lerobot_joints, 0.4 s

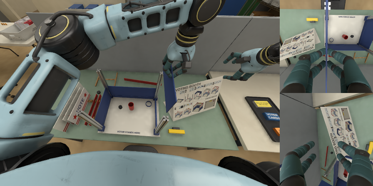R joints 113 89 -97 119 -102 79 32, 487 -398 478, 52 -7 -85, -85 0 -52, 56, tips 19 -37 131, 19 36 131, -19 36 131, -19 -36 131. L joints 107 -6 -84 71 100 -99 -11, 429 -113 499, 8 0 -100, 0 100 0, 0, tips 19 7 130, 19 -6 131, -19 -6 131, -19 7 130. Torso joints 812. Base. Camera 124 2 780, 55 4 -83, 7 -100 0
{"right_j1.pos": 113.0, "right_j2.pos": 88.7, "right_j3.pos": -96.9, "right_j4.pos": 119.2, "right_j5.pos": -101.6, "right_j6.pos": 78.7, "right_j7.pos": 32.3, "right_grip.pos": 51, "right_thumb_x.pos": 19.1, "right_thumb_y.pos": -36.6, "right_thumb_z.pos": 130.9, "right_index_x.pos": 18.6, "right_index_y.pos": 36.1, "right_index_z.pos": 130.8, "right_middle_x.pos": -18.6, "right_middle_y.pos": 36.2, "right_middle_z.pos": 131.2, "right_ring_x.pos": -18.6, "right_ring_y.pos": -36.2, "right_ring_z.pos": 130.9, "left_j1.pos": 107.1, "left_j2.pos": -6.4, "left_j3.pos": -83.6, "left_j4.pos": 70.6, "left_j5.pos": 100.3, "left_j6.pos": -98.6, "left_j7.pos": -11.3, "left_grip.pos": 0, "left_thumb_x.pos": 18.5, "left_thumb_y.pos": 7.0, "left_thumb_z.pos": 130.4, "left_index_x.pos": 18.6, "left_index_y.pos": -6.1, "left_index_z.pos": 131.1, "left_middle_x.pos": -18.6, "left_middle_y.pos": -6.0, "left_middle_z.pos": 130.8, "left_ring_x.pos": -18.6, "left_ring_y.pos": 7.1, "left_ring_z.pos": 130.4, "t1.pos": 812.2, "forward.pos": 0.0, "left.pos": 0.0, "turn_left.pos": 0.0}

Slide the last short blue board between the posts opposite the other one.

{"right_j1.pos": 113.0, "right_j2.pos": 88.7, "right_j3.pos": -96.9, "right_j4.pos": 119.2, "right_j5.pos": -101.7, "right_j6.pos": 78.7, "right_j7.pos": 32.3, "right_grip.pos": 51, "right_thumb_x.pos": 19.1, "right_thumb_y.pos": -37.1, "right_thumb_z.pos": 130.9, "right_index_x.pos": 18.6, "right_index_y.pos": 36.5, "right_index_z.pos": 130.7, "right_middle_x.pos": -18.6, "right_middle_y.pos": 36.6, "right_middle_z.pos": 131.2, "right_ring_x.pos": -18.6, "right_ring_y.pos": -37.0, "right_ring_z.pos": 130.9, "left_j1.pos": 105.2, "left_j2.pos": -4.7, "left_j3.pos": -84.6, "left_j4.pos": 76.0, "left_j5.pos": 98.5, "left_j6.pos": -95.7, "left_j7.pos": -8.0, "left_grip.pos": 0, "left_thumb_x.pos": 18.5, "left_thumb_y.pos": -18.6, "left_thumb_z.pos": 113.9, "left_index_x.pos": 18.6, "left_index_y.pos": 32.8, "left_index_z.pos": 99.1, "left_middle_x.pos": -18.6, "left_middle_y.pos": 31.6, "left_middle_z.pos": 100.1, "left_ring_x.pos": -18.6, "left_ring_y.pos": -30.1, "left_ring_z.pos": 100.8, "t1.pos": 812.3, "forward.pos": 0.0, "left.pos": 0.0, "turn_left.pos": 0.0}
